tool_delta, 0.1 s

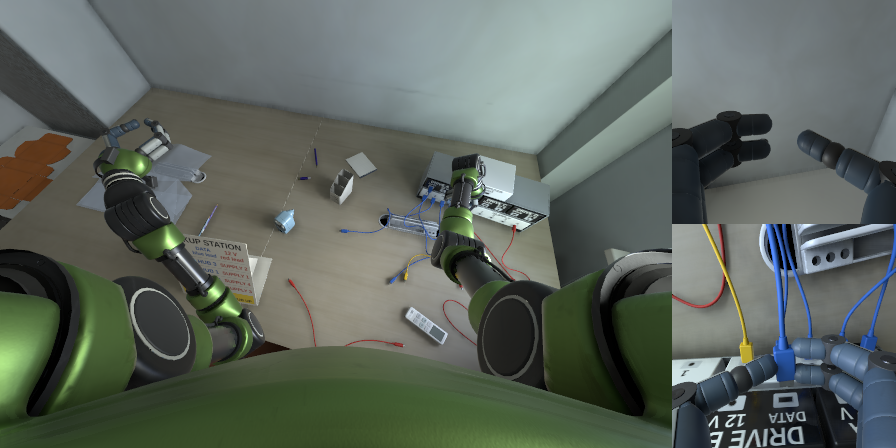R 493 803 504, -1 100 7, -93 -4 36, 10, tips 0 -13 127, 12 14 131, -12 14 130. L -436 341 439, 9 -13 99, -99 -11 8, 20, tips 0 19 129, 12 -18 130, -12 -18 130. Base. Head 0 62. Camera 1654, -1 89 46, 100 1 0

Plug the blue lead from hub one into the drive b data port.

R500500500500500500490t500512492i500489495m500487491 L500500500t500500500i500500500m500500500 B500500500 E500500
